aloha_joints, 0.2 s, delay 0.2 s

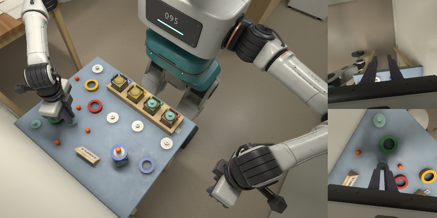R joints 88 33 -95 86 -92 83 -67, 516 -166 58, 1 0 -100, -86 -50 -1, 12. L joints 106 72 -95 105 -83 98 -57, 420 385 178, 0 0 -100, 100 1 0, 32. Torso joints 339. Base. Camera 608 272 800, -42 -22 -88, -60 79 9
[1.843, 1.261, -1.661, 1.831, -1.446, 1.711, -0.988, 0.25, 1.531, 0.576, -1.659, 1.504, -1.603, 1.454, -1.166, 0.09, 0.339, 0.000, 0.000, 0.000]

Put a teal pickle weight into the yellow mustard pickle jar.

[1.845, 1.260, -1.660, 1.831, -1.445, 1.713, -0.988, 0.25, 1.594, 0.605, -1.621, 1.830, -1.562, 1.530, -0.874, 0.07, 0.339, 0.000, 0.000, 0.000]
